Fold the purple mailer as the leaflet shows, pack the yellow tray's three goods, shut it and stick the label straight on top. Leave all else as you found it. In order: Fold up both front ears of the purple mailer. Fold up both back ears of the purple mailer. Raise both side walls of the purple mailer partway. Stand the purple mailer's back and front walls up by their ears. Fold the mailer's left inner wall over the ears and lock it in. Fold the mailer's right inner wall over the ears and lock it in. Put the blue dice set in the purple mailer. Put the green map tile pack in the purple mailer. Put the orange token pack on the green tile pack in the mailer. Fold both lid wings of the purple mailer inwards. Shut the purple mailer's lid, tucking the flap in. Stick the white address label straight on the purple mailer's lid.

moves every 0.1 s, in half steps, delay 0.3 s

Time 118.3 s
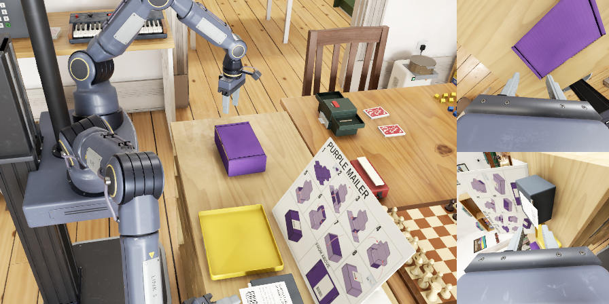C538 R509724395571538559459591491038e460638406 L508714588499600498455498411056e452605569

L498498504
hold
hold
hold
hold
hold
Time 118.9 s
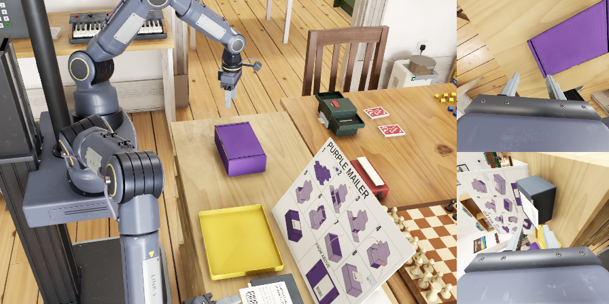C538 R509724395572538558459591491041e460638406 L508712592500600500472500404056e451605568

L498500504
L496500505
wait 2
R502500503
R516508513
R532514522
R538518527
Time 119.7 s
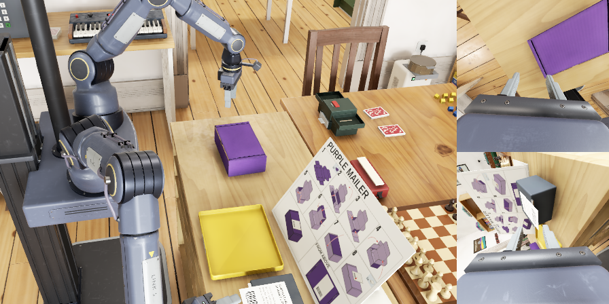C538 R509724395572538558459591491041e460638406 L508712593500600500472500404056e451605569

R534518528500500500460
R519510521
R508502512
hold
hold
